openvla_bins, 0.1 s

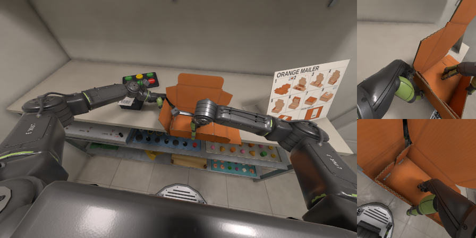R 76 70 589, -5 81 59, 12 -58 80, 74, tips 17 16 128, 18 106 124, 1 102 123, -12 107 121, -28 104 102. L -41 -46 654, 58 80 17, -59 55 -60, 28, tips 15 -16 124, 14 -76 125, 6 -44 74, -10 -40 66, -22 -39 59. Base. Head 8 54. Camera 1408, 0 -59 -81

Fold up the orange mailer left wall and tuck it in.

129 128 128 128 128 128 193 128 128 128 128 128 128 128 128 128 128 128 128 128 128 128 130 130 125 130 124 116 77 128 128 128 128 128 127 128 128 128 128 128 128 128 128 128 128 128 128 128 128
